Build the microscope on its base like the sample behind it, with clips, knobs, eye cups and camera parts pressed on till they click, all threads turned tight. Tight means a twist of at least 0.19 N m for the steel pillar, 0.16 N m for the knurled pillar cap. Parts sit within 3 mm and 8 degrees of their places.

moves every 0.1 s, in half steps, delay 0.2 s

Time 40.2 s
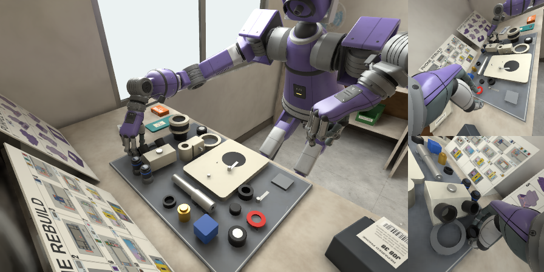C533 R438619410500600500472500404030t515523624i524569625m506568625r490541563e487581491 L565572352500600500600500506012t515472625i515434626m507456574r490460566e658551354

Rr500500497
hold
R501492498r500501497
R501478498
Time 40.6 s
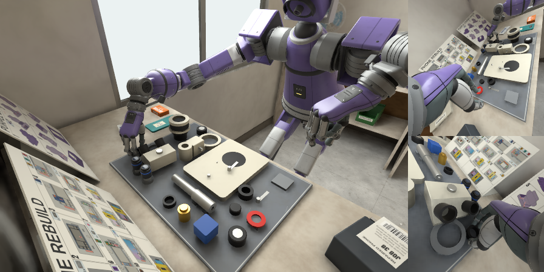C533 R438619410500600500472500404030t515523624i524569625m506568625r490541559e487581491 L565572352500600500600500506012t515472625i515434626m507456574r490460566e658551354

R500460500
R499444502r500501499
R500438496
R501438486
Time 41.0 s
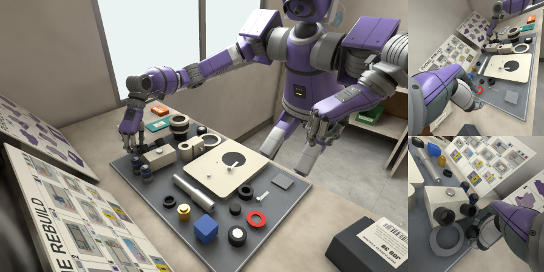C533 R439613409500600500472500404030t515523624i524569625m506568625r490542557e486579491 L565572352500600500600500506012t515472625i515434626m507456574r490460566e658551354

R508448469500494500500
R512460449500482500500
R516474433500474500500
R518486421500472500500
